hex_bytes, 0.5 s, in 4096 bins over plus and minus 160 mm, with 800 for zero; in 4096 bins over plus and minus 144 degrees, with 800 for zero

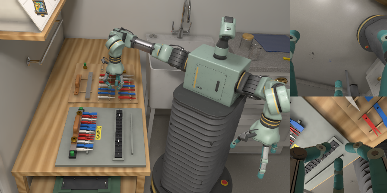R -101 857 1317, 1 100 0, 95 0 31, 30, tips 0 -24 147, 19 11 147, -19 11 147. L 431 718 713, 0 100 0, -81 0 59, 142, tips 0 82 147, 71 -41 147, -71 -41 147. Base. Camera 1818, 4 57 82, 100 -7 0

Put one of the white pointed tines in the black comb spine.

BB572D90280280475DF548008047FC7C57DE7F283E7DE7F28008087FE800800800000800800800800800800800800800800800800
